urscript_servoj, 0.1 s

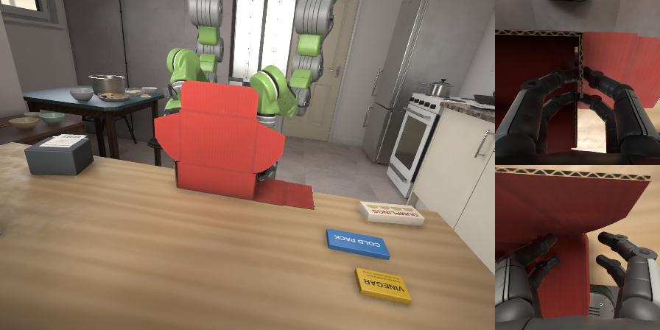R joints -8 -38 64 87 160 93 -106, 515 -104 862, 55 21 -81, 2 -97 -24, 55, tips 18 -36 147, 18 36 146, -18 36 147, -18 -35 147. L joints -13 -10 45 75 124 143 48, 469 108 789, 0 0 -100, -2 100 0, 0, tips 19 11 148, 18 -3 141, -18 -8 142, -18 6 141. Torso joints 661. Base. Camera 1121 181 1103, -91 -15 -40, -20 98 9
servoj([-0.1367, -0.6621, 1.1212, 1.5114, 2.7957, 1.6158, -1.8516]) # right
rq_move(143) # right
set_thumb([0.018, -0.036, 0.147]) # right
set_index([0.018, 0.036, 0.146]) # right
set_middle([-0.018, 0.036, 0.147]) # right
set_ring([-0.018, -0.035, 0.147]) # right
servoj([-0.2276, -0.1682, 0.7890, 1.3130, 2.1568, 2.4992, 0.8367]) # left
rq_move(255) # left
set_thumb([0.019, 0.011, 0.148]) # left
set_index([0.018, -0.003, 0.141]) # left
set_middle([-0.018, -0.008, 0.142]) # left
set_ring([-0.018, 0.006, 0.141]) # left
set_torso([0.661])
set_base([0.000, 0.000, 0.0000])

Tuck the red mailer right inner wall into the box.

servoj([-0.1805, -0.6524, 1.0602, 1.5077, 2.8089, 1.5140, -1.7803]) # right
rq_move(141) # right
set_ring([-0.018, -0.037, 0.147]) # right
servoj([-0.2259, -0.1650, 0.7852, 1.3111, 2.1607, 2.4961, 0.8377]) # left
set_thumb([0.019, 0.000, 0.143]) # left
set_index([0.018, 0.006, 0.136]) # left
set_middle([-0.018, 0.003, 0.137]) # left
set_ring([-0.018, -0.005, 0.136]) # left
set_base([0.000, 0.000, -0.0001])
